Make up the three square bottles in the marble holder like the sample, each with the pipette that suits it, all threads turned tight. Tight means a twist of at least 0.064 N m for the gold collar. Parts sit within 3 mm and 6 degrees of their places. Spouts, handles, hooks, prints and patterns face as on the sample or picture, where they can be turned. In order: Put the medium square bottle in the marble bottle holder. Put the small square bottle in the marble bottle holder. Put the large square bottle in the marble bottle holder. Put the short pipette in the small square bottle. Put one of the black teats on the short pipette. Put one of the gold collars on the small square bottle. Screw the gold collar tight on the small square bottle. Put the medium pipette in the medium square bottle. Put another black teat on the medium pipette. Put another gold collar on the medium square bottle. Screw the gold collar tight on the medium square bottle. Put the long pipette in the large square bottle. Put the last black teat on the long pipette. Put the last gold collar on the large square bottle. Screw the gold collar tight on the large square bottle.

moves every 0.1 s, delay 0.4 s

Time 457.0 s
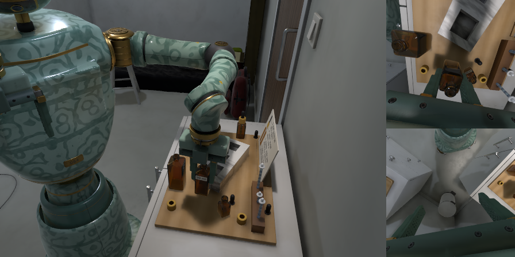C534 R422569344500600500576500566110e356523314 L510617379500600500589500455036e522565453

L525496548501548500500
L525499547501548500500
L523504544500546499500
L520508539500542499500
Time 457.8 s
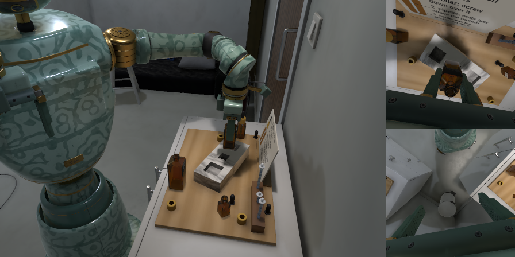C534 R422569344500600500576500566110e356523314 L531614419500600500468500405036e516567491

hold
hold
hold
L500501501
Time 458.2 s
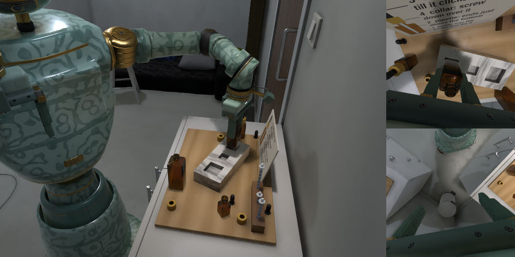C534 R422569344500600500576500566110e356523314 L534619424500600500446500416036e515568494

L499503501500500501500
L499504501
L500505500
L500505500
L500505500
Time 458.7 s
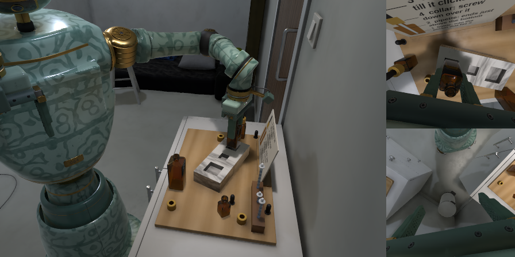C534 R422569344500600500576500566110e356523314 L534619424500600500446500416036e514568494

L499504500
L499504500
L499505501
L500505501
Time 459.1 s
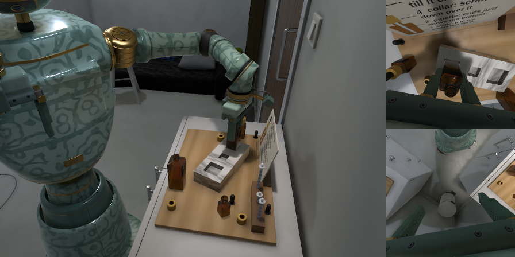C534 R422569344500600500576500566110e356523314 L534622424500600500446500416036e514569494

hold
hold
hold
L499499500500500500512
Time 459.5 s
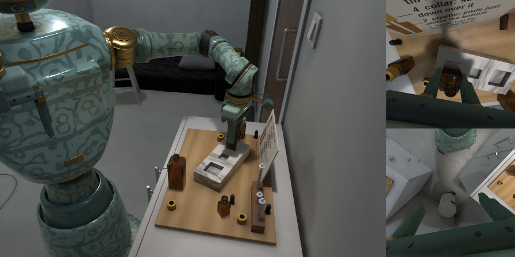C534 R422569344500600500576500566110e356523314 L534624424500600500446500416036e514569494

hold
hold
L500500500
L500493500
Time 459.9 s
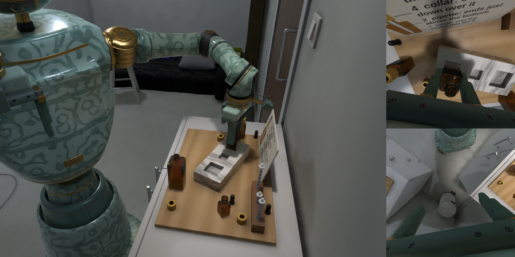C534 R422569344500600500576500566110e356523314 L534624424499600500446500416048e514569494

L500481501
L500471500500500499500
L499465499500499499500
L497469488501493500497
L493480472501486501500
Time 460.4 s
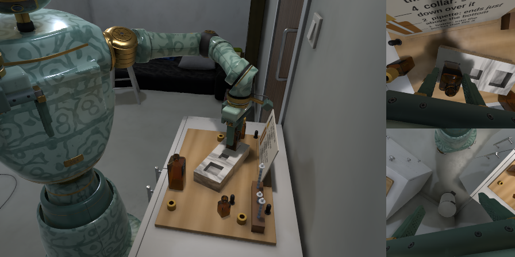C534 R422569344500600500576500566110e356523314 L534622424499600500446499416048e514568494

L491492457500480500500
L489499448500476500500
L487504444500474500500
L487508444500474500500
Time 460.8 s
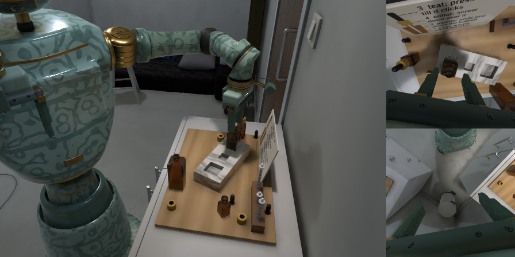C534 R422569344500600500576500566110e356523314 L533609421500600500452500412045e517567488

L487511444500474499500
L487513445500474499500
L488516447499474500500
L489520450499475500500
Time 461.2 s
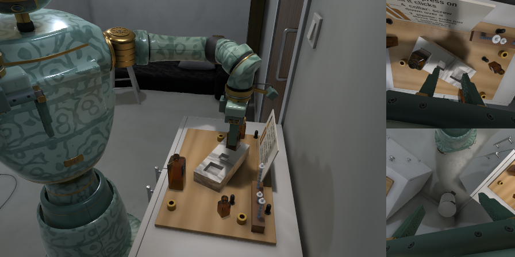C534 R422569344500600500576500566110e356523314 L528609398500600500486500401045e522568465

L491522461499480500500
L494521477499486499500
L498516491499492499500
hold
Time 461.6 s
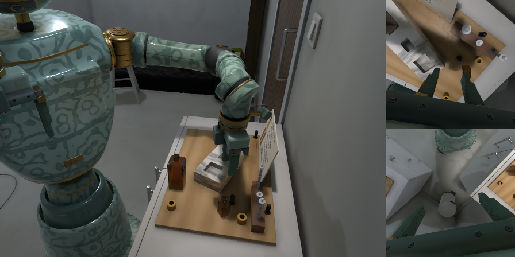C534 R422569344500600500576500566110e356523314 L523616375500600501524501403045e519570443

hold
hold
L499512501500498500500
L499523501500496501500
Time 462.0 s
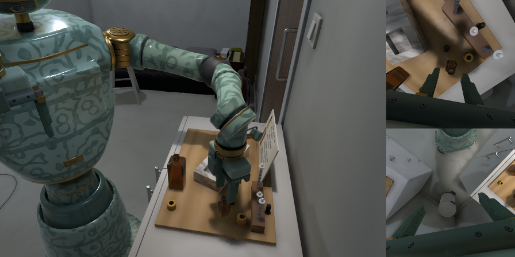C534 R422569344500600500576500566110e356523314 L521623366500600500542500409045e517573437

L499528500
L499524500
L499515501
L500505500
